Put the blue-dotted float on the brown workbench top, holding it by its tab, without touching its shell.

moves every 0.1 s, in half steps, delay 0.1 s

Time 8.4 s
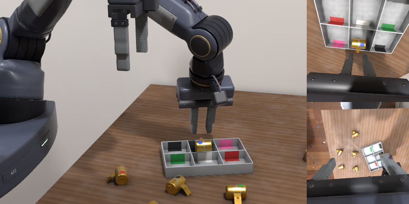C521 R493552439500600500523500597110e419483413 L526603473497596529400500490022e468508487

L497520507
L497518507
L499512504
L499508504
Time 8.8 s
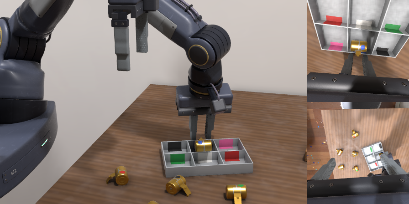C521 R493552439500600500523500597110e419483413 L526608474497596529400500490022e469509487

hold
hold
L498498500500500500497
hold
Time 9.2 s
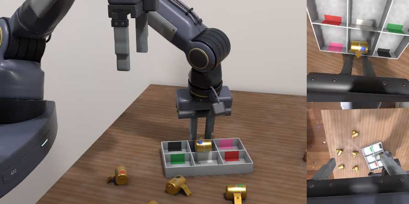C521 R493552439500600500523500597110e419483413 L526609475497596529400500490022e469510487

hold
L498498500500500500497
hold
L498498500500500498497
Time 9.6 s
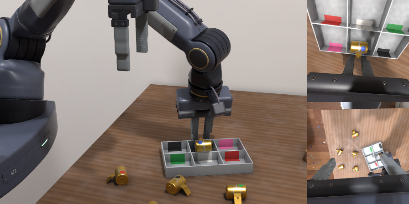C521 R493552439500600500523500597110e419483413 L526609475497596529400500490016e469510487

hold
L498498500500500500497
hold
L500500502500500500497
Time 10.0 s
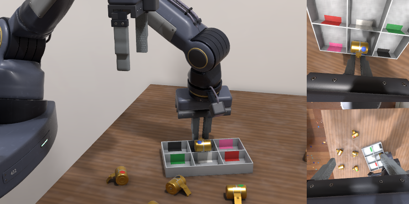C521 R493552439500600500523500597110e419483413 L526609474498596529400501490012e469510487

hold
L498498500
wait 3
L498490500
L498480500
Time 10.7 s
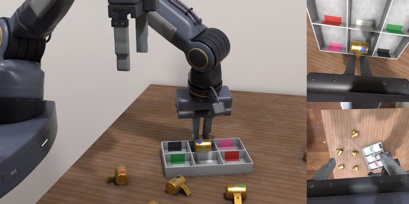C521 R493552439500600500523500597110e419483413 L526609474498596529400501490012e469510487

L500470500
L500464500
L499466504
L498472509
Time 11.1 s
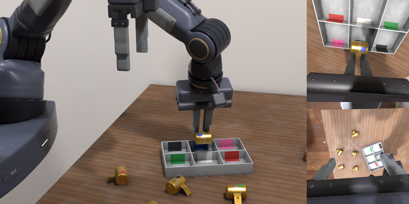C521 R493552439500600500523500597110e419483413 L526604474498596529400501490012e467507488

L497484507
L499492504
L498496502
hold
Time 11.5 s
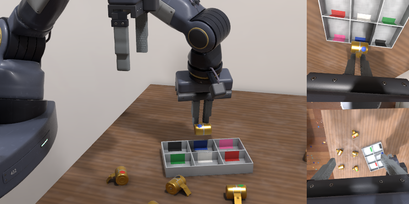C521 R493552439500600500523500597110e419483413 L526600475498596529400501490012e466505490

hold
hold
L497500525490500500500
L493504550481500498500
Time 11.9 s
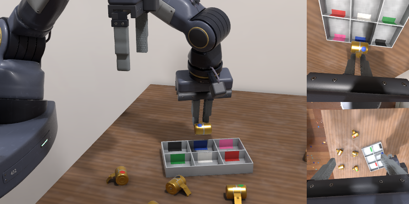C521 R493553439500600500523500597110e419483413 L526600476498596528400501490012e466505490

L492520563477500496500
L491536561475500497500
L496544542477500498500
L497542517482500500500
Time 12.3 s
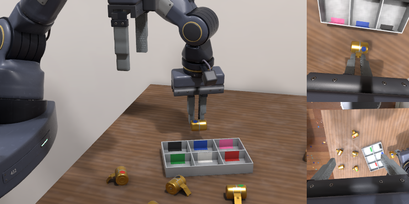C521 R493552439500600500523500597110e419483413 L525607489500600509401501490012e468499505

L497530505
L498518500496500499500
L498508500
L498504500
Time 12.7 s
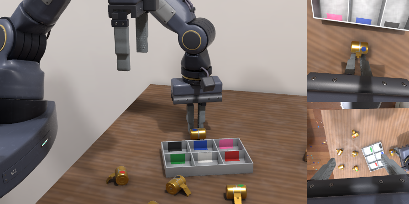C521 R493552439500600500523500597110e419483413 L525612490500600504401501490012e470500507

hold
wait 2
L498500500500500500514
hold
hold
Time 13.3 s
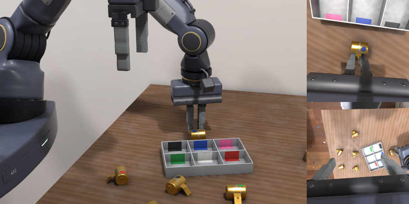C521 R493552439500600500523500597110e419483413 L525612490500600504401500490012e470501507

hold
hold
hold
L499492504502500500534
L499484506
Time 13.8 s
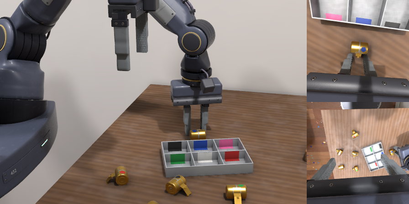C521 R493552439500600500523500597110e419483413 L525612490500600505401500490033e470501507

L498468509
L496450511
L496434513
L498426513
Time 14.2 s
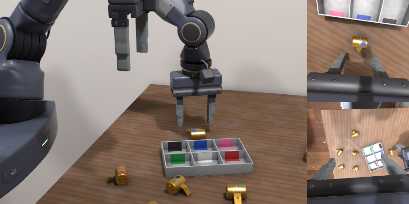C521 R493552439500600500523500597110e419483413 L524604492500600505401501490060e465496510

L498432509
L497448505
L498468502
hold
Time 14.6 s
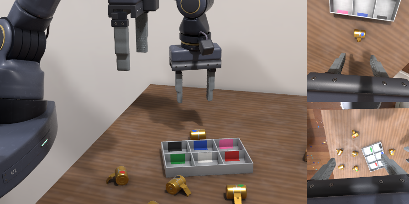C521 R493552439500600500523500597110e419483413 L524591493500600505401501490060e461492514

L498496500
L498498500
hold
hold
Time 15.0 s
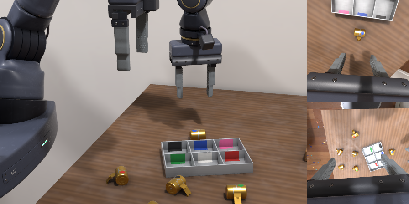C521 R493552439500600500523500597110e419483413 L524590494500600505401501490060e461492514

hold
hold
hold
hold
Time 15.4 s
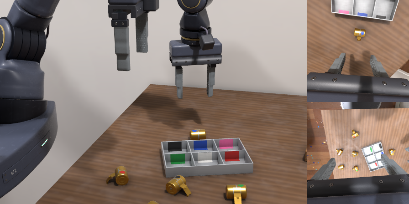C521 R493552439500600500523500597110e419483413 L524590494500600505401501490060e461492514

hold
hold
hold
hold
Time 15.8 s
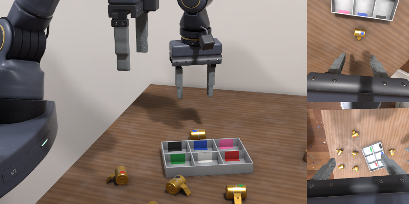C521 R493552439500600500523500597110e419483413 L524590494500600505401501490060e461492514

done
